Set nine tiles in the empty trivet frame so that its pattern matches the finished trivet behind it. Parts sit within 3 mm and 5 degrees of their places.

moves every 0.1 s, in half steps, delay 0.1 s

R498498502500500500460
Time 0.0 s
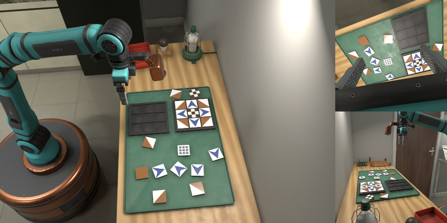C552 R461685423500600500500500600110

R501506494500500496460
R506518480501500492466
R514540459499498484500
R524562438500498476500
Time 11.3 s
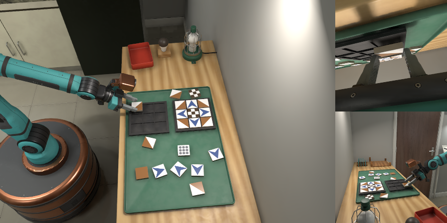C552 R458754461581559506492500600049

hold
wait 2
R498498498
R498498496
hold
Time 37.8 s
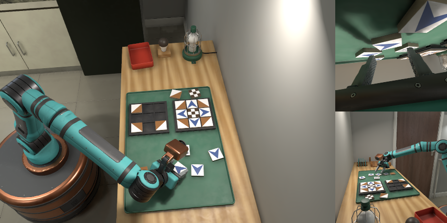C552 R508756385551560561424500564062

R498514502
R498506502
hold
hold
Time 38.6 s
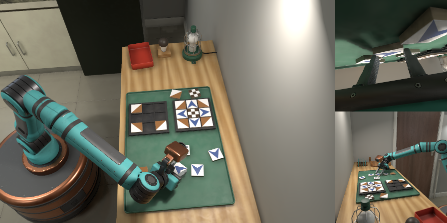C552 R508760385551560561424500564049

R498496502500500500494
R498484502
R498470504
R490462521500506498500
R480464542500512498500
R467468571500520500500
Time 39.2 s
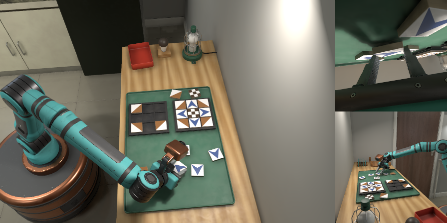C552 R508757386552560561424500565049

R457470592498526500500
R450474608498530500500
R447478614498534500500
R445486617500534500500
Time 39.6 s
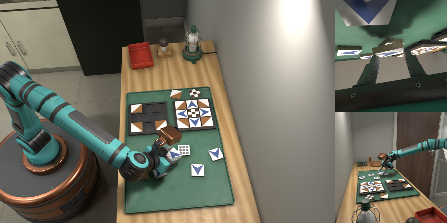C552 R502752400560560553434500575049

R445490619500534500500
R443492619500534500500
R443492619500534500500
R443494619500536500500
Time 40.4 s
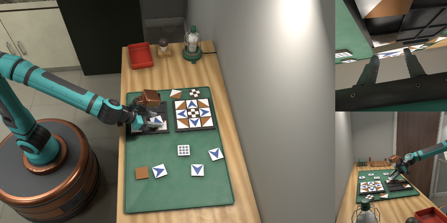C552 R483751440576560524470500595049

R455512594500526498500
R463512577500522500500
R472512562500518500500
R482508541
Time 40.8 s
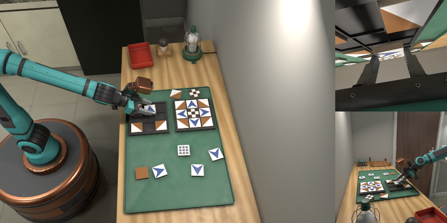C552 R475753457579560510487500599049

R490504521
R493500507502502500500
hold
hold
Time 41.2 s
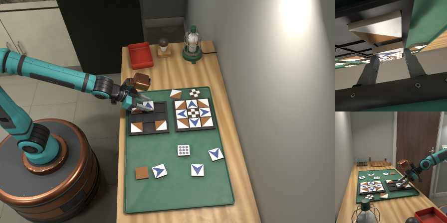C552 R473754462580560507492500600049

hold
R498504500
R498508500
R498510500
R498510500
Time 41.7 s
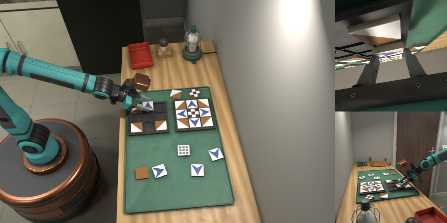C552 R473755462580560507492500600049

R498510500
R498510500
R498506500
hold
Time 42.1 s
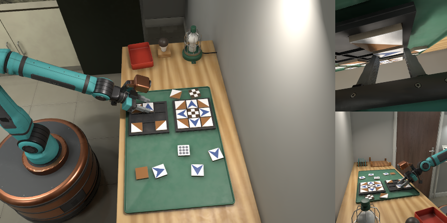C552 R473757462579560507492500600049

hold
hold
R498498500500500500513
hold
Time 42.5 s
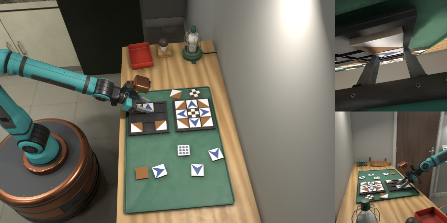C552 R473758462580560507492500600049

hold
hold
R498490500
R498476500
R502470502500496500500
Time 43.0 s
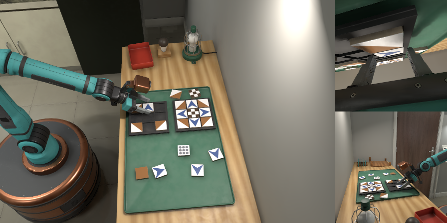C552 R473758462579560507492500600062

R509472509500488500500
R519480516500478500500
R530484523500468500500
R536484527500460500500
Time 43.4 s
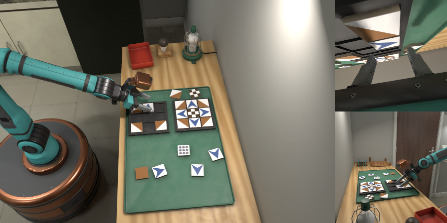C552 R475753464578561513484500599062

R539486530500454500500
R541488534500452500500
R543492534500452500500
R541496534500452500500
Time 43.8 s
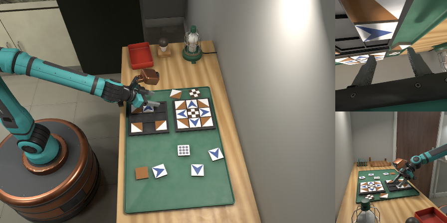C552 R482752469572561533459500591062

R541498532500452500500
R541498532500452500500
R541500532500452500500
R541502534500452502500
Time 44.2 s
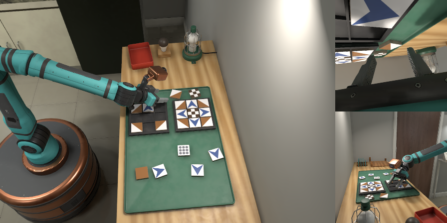C552 R490751475560562551435500576062

R539502532500452502500
R539504532500452502500
R539506532500452500500
R539510532500454500500
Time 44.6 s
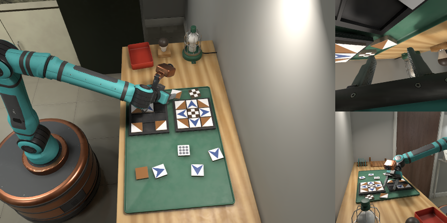C552 R496752479545563564418500557062

R537512530500456500500
R532514525500462500500
R524512520500470500500
R515508513500480500500
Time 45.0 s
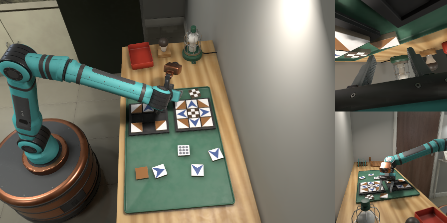C552 R503755485525563574405500532062

R507504509
hold
hold
hold
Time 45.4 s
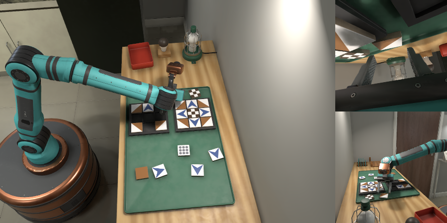C552 R505756486520563575403500525062

R498510500
R498522502
R498524502
R498516502
R498506502
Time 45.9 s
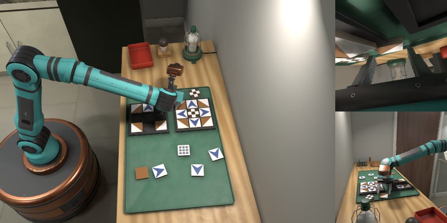C552 R505759487520563575403500526062

R498502500
hold
R498498500500500500482
hold
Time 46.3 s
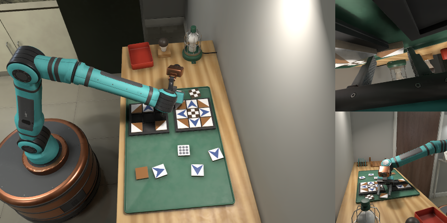C552 R505760487520563575403500526062

hold
hold
R498494500
R498482500500500500494
R498470500500502500500
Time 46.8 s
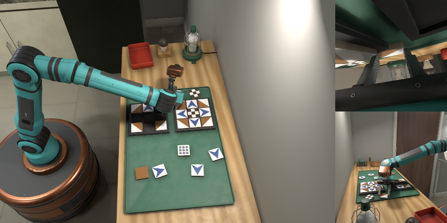C552 R505760487520563575403500526049

R494466495500508500500
R489468489500516500500
R484472482500528500500
R480472476500536500500
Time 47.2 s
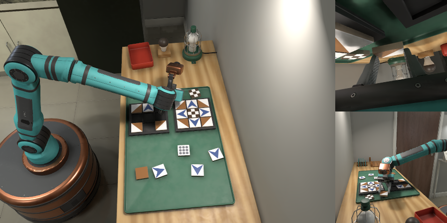C552 R504756486523563574404500529049

R476474474500542498500
R474480472500546498500
R475486470500548500500
R475490470500548500500
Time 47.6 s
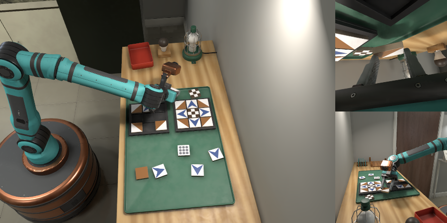C552 R502752482537563569412500547049

R475492470498548500500
R473492469498548500500
R473492469498548500500
R473494467500548500500
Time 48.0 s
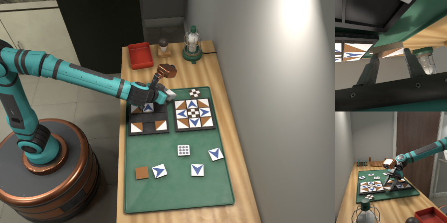C552 R497751476556563553432499573049

R475496468500546500500
R473498467498546500500
R473500469498546498500
R473504469498548500500
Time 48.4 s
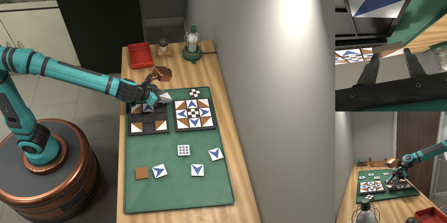C552 R493751471569563536454499589049

R475510470500546500500
R476512472500542500500
R480516478500534500500
R486512483498526498500
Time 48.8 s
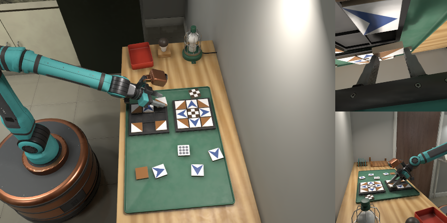C552 R489752465576563516480499598049

R491508491
hold
R496498498500502500500
hold
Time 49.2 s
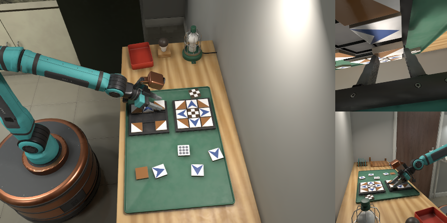C552 R487754463578563507491500600049

hold
hold
R500502500
R500508500502500500500
R500512500
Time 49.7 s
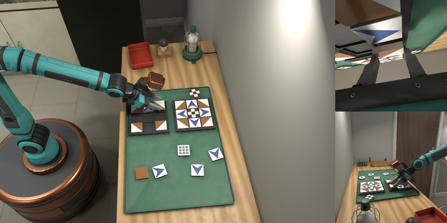C552 R487754463577563507492500600049

R498510500
R498510500
R496510500
hold
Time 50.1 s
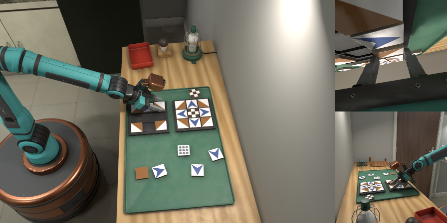C552 R487757463577563507492499600049

hold
hold
hold
R500498500500500500513
hold
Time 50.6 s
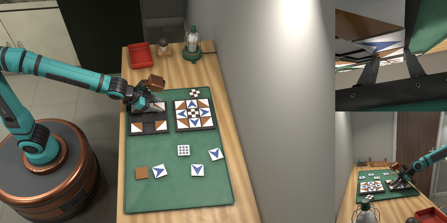C552 R487758463577563507492499600049

hold
hold
R498490502
R498476500
R505468492
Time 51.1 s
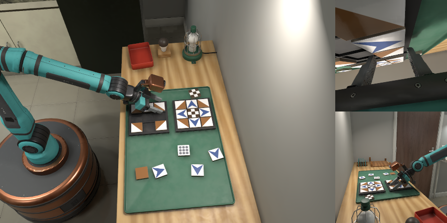C552 R487758463577563507492499600062

R520470476500498500500
R542476456500494498500
R562482435500492498500
R576486421500492496500
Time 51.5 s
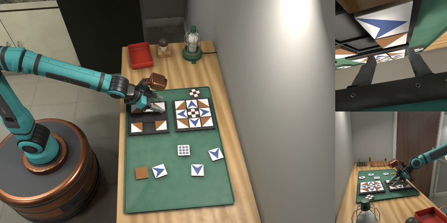C552 R489754461577563507491499600062

R584488411500490496500
R589492406500490496500
R591494404500490496500
R591498406500490496500
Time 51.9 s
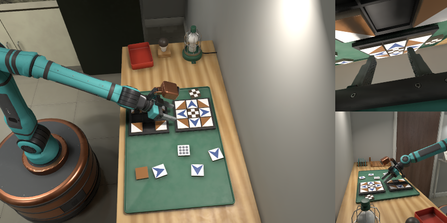C552 R504752446578562513484499599062

R591500406500490496500
R589500406500490496500
R589500404500490496500
R589502406500490496500
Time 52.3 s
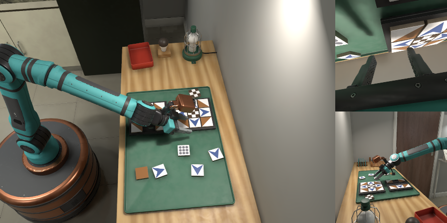C552 R520752429577561518478499598062

R591506406500490496500
R589510410501492494500
R582512415500492496500
R569514428500492496500
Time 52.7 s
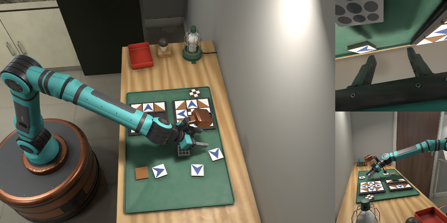C552 R534753415577559522473499596062

R553514443
R536510463
R518502484
R507498495498500498500
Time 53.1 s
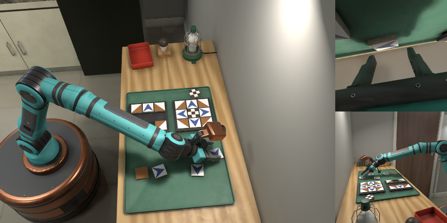C552 R546756402577558526469499595062

hold
hold
hold
R498508502
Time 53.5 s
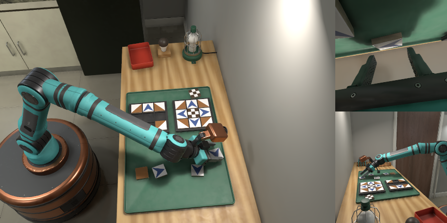C552 R547756401578558526469500595062

R498518504
R498522504
R498516504500498500500
hold
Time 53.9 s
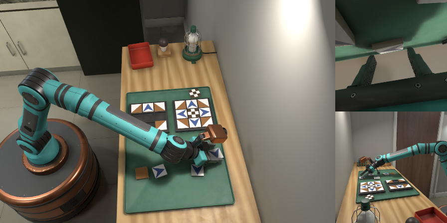C552 R547759401578558526469500595062

R498502502
hold
hold
R498496502500500500482
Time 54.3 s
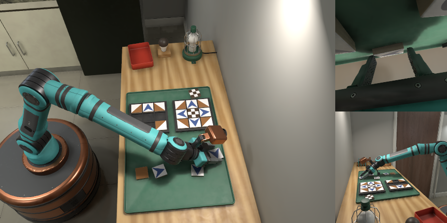C552 R547760401577558526468500595062

hold
hold
hold
R498494502
R498482502500500498494
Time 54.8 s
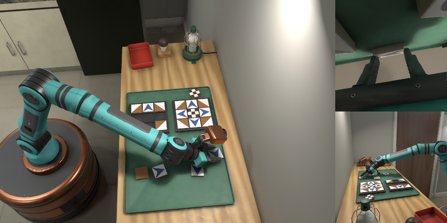C552 R547760401577558526468500595049

R496468502
R479462510500502500500
R456464520500504500500
R426466535500508500500
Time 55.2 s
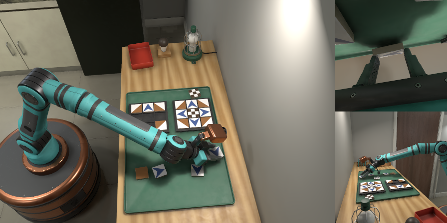C552 R547757401578557526468500595049

R401468547500510500500
R384472556500510500500
R376480561500512500500
R374486561500512500500
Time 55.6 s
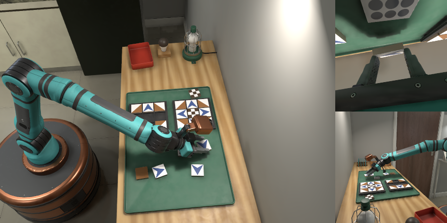C552 R532752408579557522473499596049

R372492561500512502500
R370492560500512502500
R370494560500512502500
R370498562500512502500
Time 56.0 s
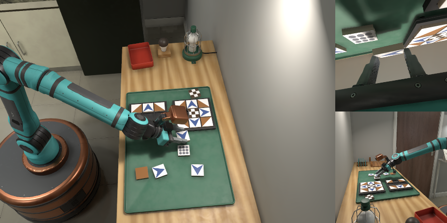C552 R510750418581557516480499598049

R372502561500512500500
R378508557500510500500
R389514554500510500500
R410518542500508502500
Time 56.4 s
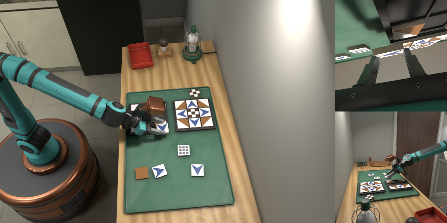C552 R489751429582557511488499599049

R433518532500506502500
R460510518
R481504508
hold
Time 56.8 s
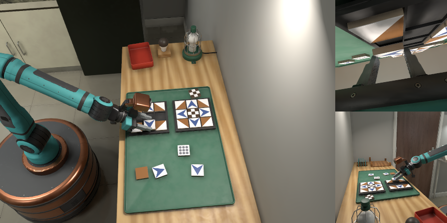C552 R476754435582557507492499600049

hold
hold
R498504500
R498510500
R498514500498498500500
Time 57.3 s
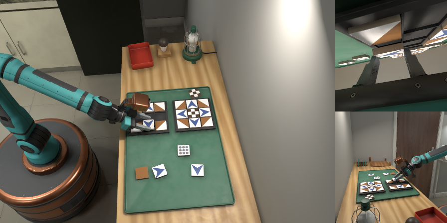C552 R475754435581558507492499600049

R500510500
R498508502
R498508502
R498506502
